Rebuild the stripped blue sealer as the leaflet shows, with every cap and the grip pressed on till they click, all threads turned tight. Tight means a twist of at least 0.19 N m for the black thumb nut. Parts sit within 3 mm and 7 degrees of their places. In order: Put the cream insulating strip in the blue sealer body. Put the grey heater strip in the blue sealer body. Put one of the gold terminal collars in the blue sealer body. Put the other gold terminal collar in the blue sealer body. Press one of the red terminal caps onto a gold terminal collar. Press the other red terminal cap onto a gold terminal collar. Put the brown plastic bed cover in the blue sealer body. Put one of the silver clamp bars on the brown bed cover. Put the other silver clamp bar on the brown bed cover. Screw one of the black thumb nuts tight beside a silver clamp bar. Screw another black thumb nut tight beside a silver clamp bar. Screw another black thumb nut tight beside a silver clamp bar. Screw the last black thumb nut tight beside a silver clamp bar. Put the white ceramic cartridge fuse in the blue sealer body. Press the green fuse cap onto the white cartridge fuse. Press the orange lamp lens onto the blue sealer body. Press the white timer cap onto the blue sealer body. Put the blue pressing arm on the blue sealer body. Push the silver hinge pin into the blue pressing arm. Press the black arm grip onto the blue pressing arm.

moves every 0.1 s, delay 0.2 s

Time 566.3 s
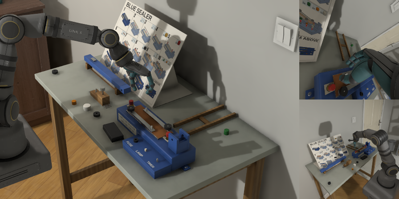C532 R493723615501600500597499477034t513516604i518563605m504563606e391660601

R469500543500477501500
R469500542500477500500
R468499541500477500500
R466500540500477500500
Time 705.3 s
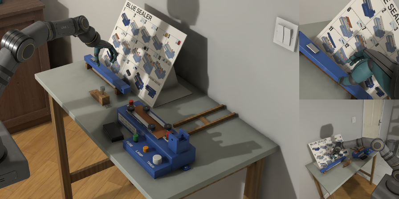C532 R456734684500600499584500554047t513510605i517569605m504570605e396675601

hold
hold
hold
hold
R501499499
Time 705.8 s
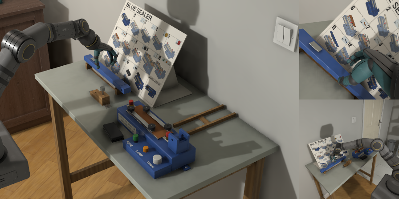C532 R455736685500600500583500555047t513510605i517569605m504570605e397675601

hold
R501499498
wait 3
R500508499e504503499
R500517499
R500522499
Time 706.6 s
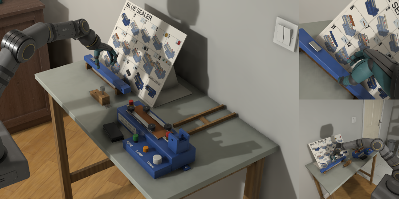C532 R456736684500600500583500555047t513510605i517569605m504570605e397675600

R500521499
R500514499
hold
hold
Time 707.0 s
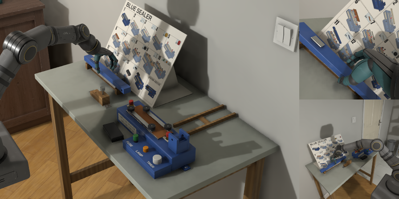C532 R455743684500600500583500555047t513510605i517569605m504570605e398676601

hold
hold
Rt500504500i500495500m500495500
hold
Rt500504500i500495500m500495500
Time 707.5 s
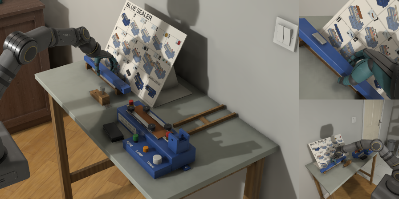C532 R455744684500600500583500555047t513510605i517569605m504570605e398676601

Rt500505500i500495500m500495500
Ri500495500m500495500
Rt500505500i500495500m500495500
Rt500505500i500495500m500495500
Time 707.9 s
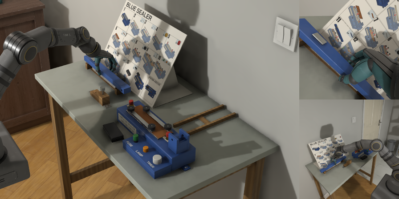C532 R455744684500600500583500555035t513515605i517563605m504563605e398676601

Rt500505500i501500500m500499500
Rt500507498i500496499m500498499
Rt501520495i500488497m500494498
Rt503530488i499480493m500489496
Rt503532487i499478492m500488496
Rt504533487i499478492m500487496
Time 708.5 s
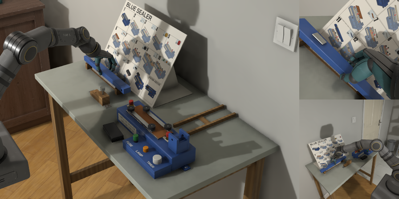C532 R455744684500600500583500555026t513520604i518559605m504559605e398676601

hold
hold
hold
R500489500
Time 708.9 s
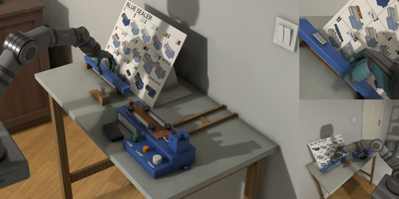C532 R455744684500600500583500555026t513520605i517558605m503559605e398676601

R500477499
R500463495
R500455487
R500452474
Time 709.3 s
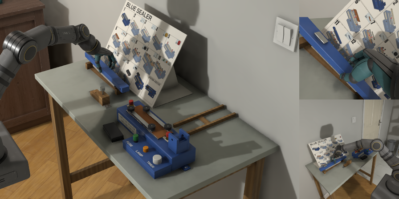C532 R455740684500600500583500555026t513520605i517558605m503558605e398676601

R499455460
R498463447
R498472439
R498482435t502533486
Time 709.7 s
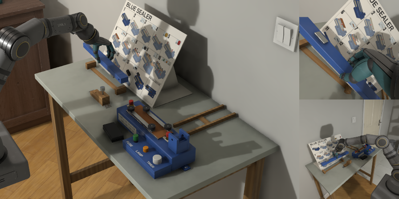C532 R455724673501600500583500555026t514520605i517558605m503558605e393666590

R498488433
R497494432
R497496431
R498499431
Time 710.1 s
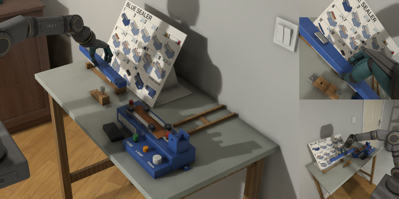C532 R455719653501600500583499556026t513520605i517558605m503558606e385659580

R498499431
R498499431
R498499433
R498499438
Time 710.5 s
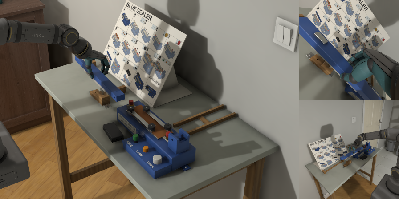C532 R454719627501600500583499555026t513520605i517558605m503558606e367655571

R499499445
R499499458
R499500470
R500500481
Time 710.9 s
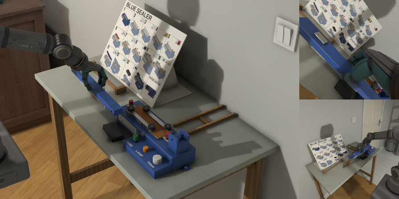C532 R453718610501600500583499555026t513520605i517558605m503558606e361655569

R500499488
R501499493
hold
hold
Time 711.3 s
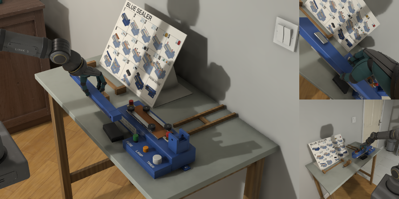C532 R453719603501600500583500555026t513520605i517558605m503558606e358655568

hold
R500499500t501532487m501488495
hold
B502503500
B509511500
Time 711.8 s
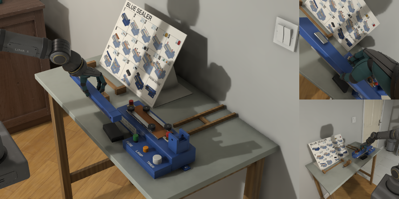C532 R453719602500600500583500555026t513520605i517558605m503558606e358655568

B518522500
B526532500
B532540500
B536545499
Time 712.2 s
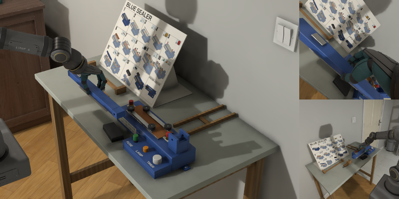C532 R453718608500600500583500555026t511520604i517558605m504559606e359655574

Rt504532487m500487495 B537546499
B536544500
B532540500
B526532500
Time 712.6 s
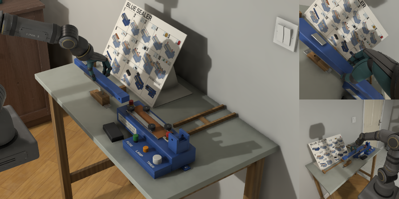C532 R456719632500600500583500555026t511520604i517558605m504559606e361655598

B517522500
B508510500
hold
hold
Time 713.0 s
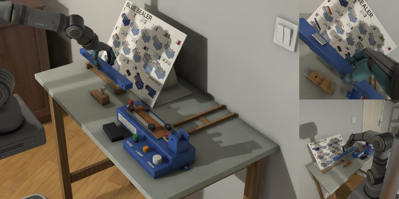C532 R458719651500600499583500555026t511520604i517558605m503559606e363655616

Rt505532486
hold
hold
hold
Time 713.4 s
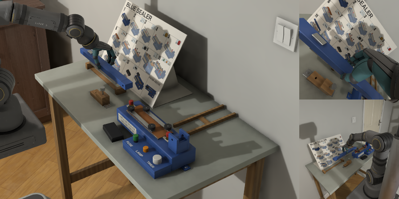C532 R458719651500600500583500555026t512520604i517558605m503559605e363655616

R505499493
R511499485
R519499474
R525499465
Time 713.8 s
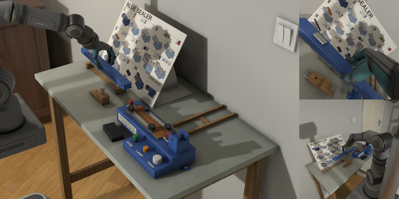C532 R458719650500600500583500555026t512520604i517558605m503559605e364655616

R530500457
R534500451
R536500448
R537500446500500500500
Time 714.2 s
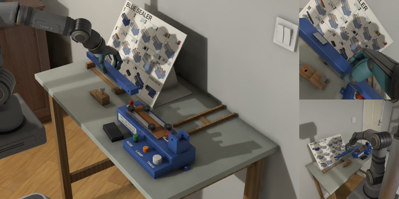C532 R467719638500600500583500555026t512520604i517558605m503559605e372655615

R537499446
R537499446
R537499446
R537500446
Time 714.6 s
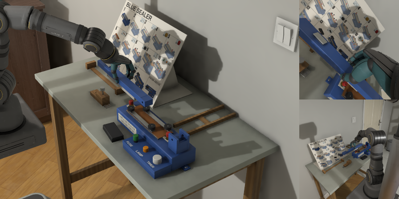C532 R478719622500600500583500555026t512520604i517558605m503559605e382656614

R536500446
R535500448
R532501453
R527503461
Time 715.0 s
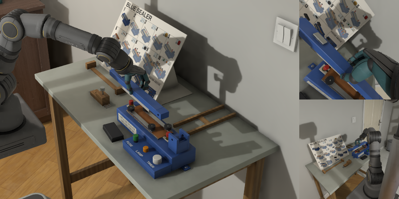C532 R491719604500600500583500555026t512520604i517558605m503559605e397661609

R518507474
R511509485
R505507493
R502504498
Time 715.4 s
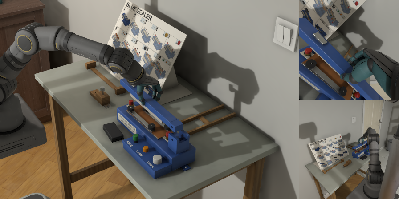C532 R501720589500600500583500555026t512520604i517558605m503559605e409670603

hold
hold
hold
hold
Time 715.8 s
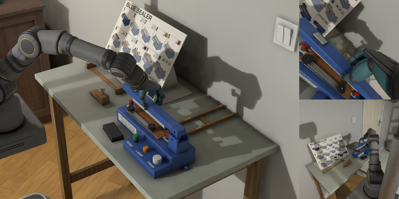C532 R502722588500600500583500555026t512520604i517558605m503559605e410671601

hold
R500499501
R499499502
hold
Rt504532487m501486494
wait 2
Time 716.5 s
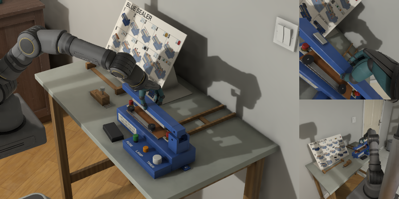C532 R502723588500600500583500555026t512520604i517558605m503559605e410671602

R500499500499499499500
hold
R500500500499499499500
hold
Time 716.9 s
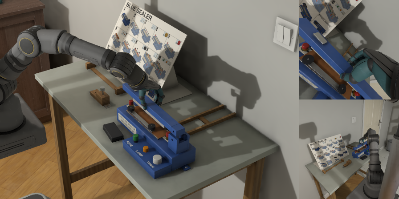C532 R502723588501600500583500556026t513520604i517558605m504558605e410671602

R499502500
R499503500
R500506500
R500508500
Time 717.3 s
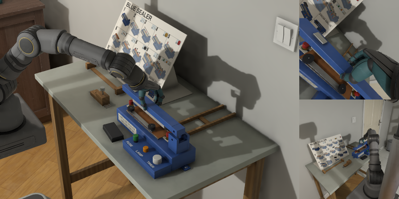C532 R502723588501600499583500556026t513520604i517558605m504558605e410671602

R500509500
R500509500
R500509500
R500508500
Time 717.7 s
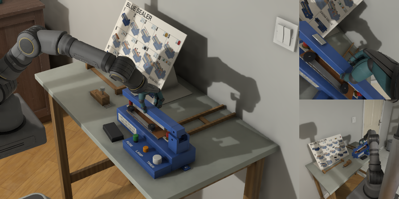C532 R502726588501600499583500556026t513520604i517558605m504558605e410671602

R500507500
R501508499500500500500
R501509499
hold
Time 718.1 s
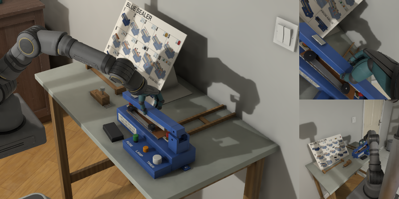C532 R502727588502600499583499556025t513520604i517558605m504558605e410671602

Rt502532487m500488496
hold
hold
R500502499
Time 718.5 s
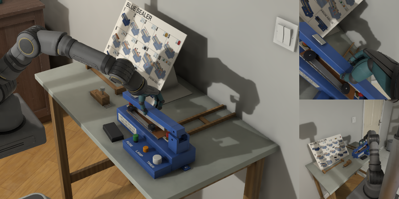C532 R502728588502600499583499556025t513520604i517558605m503558604e410671601

R500497499
R500492499
R500488499
R500484500
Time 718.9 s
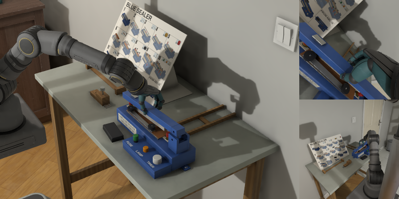C532 R502727588502600499583499556026t513520604i517558605m503558605e410671602

R500485500
R500489501
hold
hold
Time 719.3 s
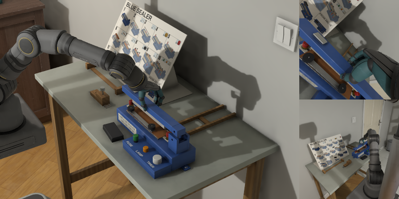C532 R502723587502600499583499556026t513520604i517558605m503558605e409671602

hold
hold
R500500500
R500501500501500500500
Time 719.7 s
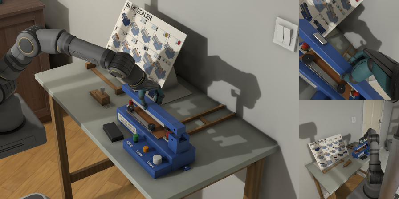C532 R502722588502600499583499556026t513520604i517558605m503558605e409671602

R500502501502500499500
hold
R500502500
R500503500
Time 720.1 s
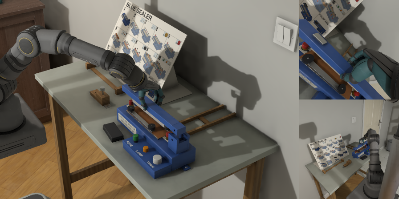C532 R502723588502600501583498556026t513520604i517558605m503558605e409671601

R501506500
R500508501
R500509501
R500510500
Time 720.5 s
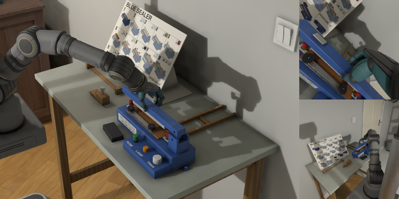C532 R502724588502600501583498556026t513520604i517558605m503558605e409671601

R500509500
R500508500
R500506500
R501505500
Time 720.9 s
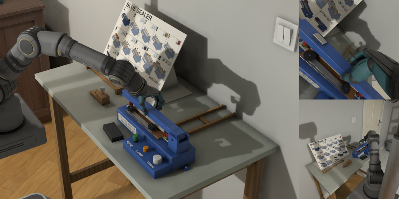C532 R502728588502600501583498556026t513520604i517558605m503558605e410671601

hold
hold
hold
R500500500t501525491i500484495m501490496
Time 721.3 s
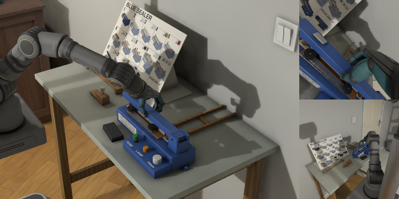C532 R502730588502600501583498556026t513520604i517558605m503558605e410671601

Rt500509498i500494499m500497499
Rt500499500i500501500m500501500
Rt500499500i500501500
Rt500499500i500502500m500502500
Rt500498500i500502500m500502500
Rt500494500i500505500m500506500
Rt500491500i500509500m500509500
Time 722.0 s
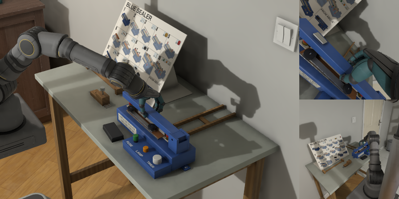C532 R502730588503600501583498556031t513517605i517561605m503561605e410671601

Rt500493500i500507500m500506500
Rt500497500i501503500
hold
hold
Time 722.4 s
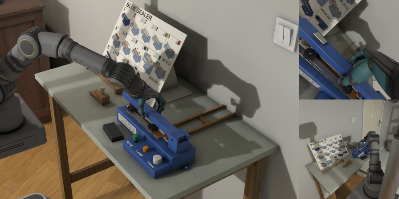C532 R502730587503600501583498556047t512509605i518569605m503569605e410671601

hold
R500494500
R500489500
R500487500
R500488500
hold
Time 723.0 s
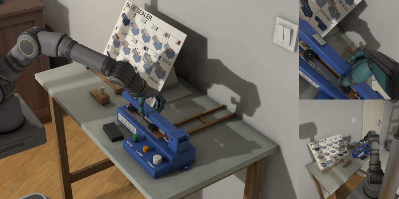C532 R502728587502600501583498556046t512509605i518568605m503569605e410671601

hold
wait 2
Ri499501500m500499500
Rt500496501i498506501m500492498
Rt500488500i497514500m501475483
